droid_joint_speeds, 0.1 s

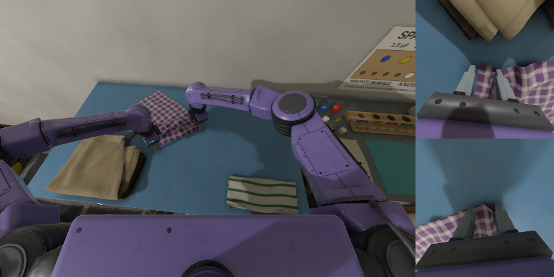R joints 90 -2 65 58 -56 -78 -41, 561 44 816, 5 3 -100, -85 -52 -5, 43. L joints 93 59 64 114 -78 -81 22, 447 244 817, 4 3 -100, 86 52 5, 40. Torso joints 739. Base. Head 0 60. Camera 117 0 1438, 50 0 -87, 0 -100 0

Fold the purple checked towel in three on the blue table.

[0.00, -0.01, 0.00, -0.01, 0.00, 0.00, 0.00, 0.54, 0.00, -0.01, 0.00, -0.01, 0.01, 0.00, 0.00, 0.60, 0.000, 0.000, 0.000, 0.00, 0.00, 0.00]
